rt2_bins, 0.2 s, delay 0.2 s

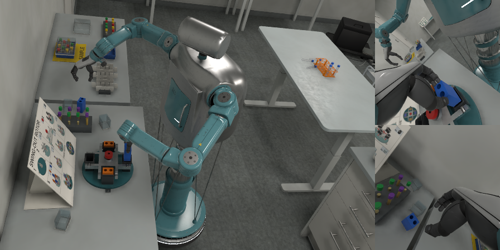R 449 -424 203, 0 0 -100, 93 -36 0, 50, tips 15 14 125, 21 79 126, 4 79 125. L 391 75 160, -1 -1 -100, 35 94 -1, 41, tips 16 -20 124, 21 -75 125, 4 -76 125. Base. Camera 894 1137 1329, -46 -61 -64, -87 47 18

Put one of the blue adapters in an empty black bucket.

0 128 128 128 128 128 128 123 128 128 128 128 128 128 128 128 128 128 128 108 128 128 128 188 128 128 128 128 128 128 128 128 128 128 128 128
